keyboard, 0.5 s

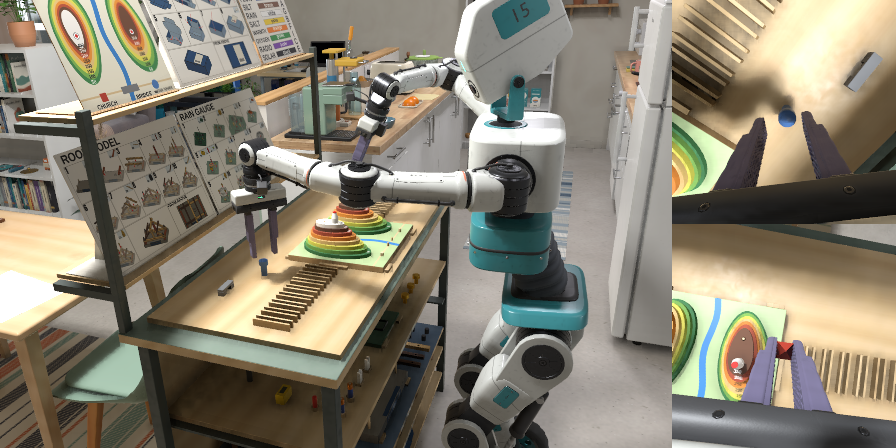R 35 515 1716, -36 92 13, 34 0 94, 18. L -209 630 1389, 0 100 0, -92 0 -40, 44. Base. Camera 1574, -1 38 93, 100 4 0

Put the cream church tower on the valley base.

R> d24 f19 s110 e1 x18
